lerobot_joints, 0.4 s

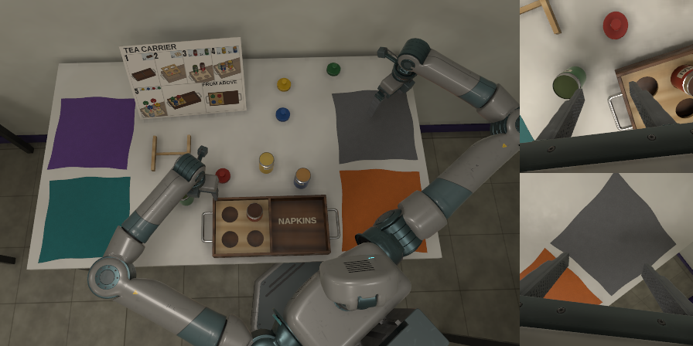R joints 15 105 -4 110 107 -95 19, 403 -578 222, 0 0 -100, 0 -100 0, 128. L joints 98 29 -91 106 97 -90 29, 567 92 131, 0 0 -100, -74 -67 0, 79. Torso joints 635. Base. Camera 170 171 1417, 24 -20 -95, -64 -77 0
{"right_j1.pos": 15.3, "right_j2.pos": 104.6, "right_j3.pos": -4.3, "right_j4.pos": 110.4, "right_j5.pos": 107.3, "right_j6.pos": -95.5, "right_j7.pos": 18.7, "right_grip.pos": 100, "left_j1.pos": 97.8, "left_j2.pos": 28.5, "left_j3.pos": -91.1, "left_j4.pos": 105.9, "left_j5.pos": 97.4, "left_j6.pos": -90.4, "left_j7.pos": 29.3, "left_grip.pos": 62, "t1.pos": 635.3, "forward.pos": 0.0, "left.pos": 0.0, "turn_left.pos": 0.0}

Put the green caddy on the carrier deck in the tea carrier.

{"right_j1.pos": 15.4, "right_j2.pos": 104.5, "right_j3.pos": -4.5, "right_j4.pos": 110.4, "right_j5.pos": 107.2, "right_j6.pos": -95.5, "right_j7.pos": 18.7, "right_grip.pos": 100, "left_j1.pos": 96.2, "left_j2.pos": 30.7, "left_j3.pos": -92.7, "left_j4.pos": 95.8, "left_j5.pos": 95.0, "left_j6.pos": -89.7, "left_j7.pos": 16.9, "left_grip.pos": 62, "t1.pos": 636.1, "forward.pos": 0.0, "left.pos": 0.0, "turn_left.pos": 0.0}
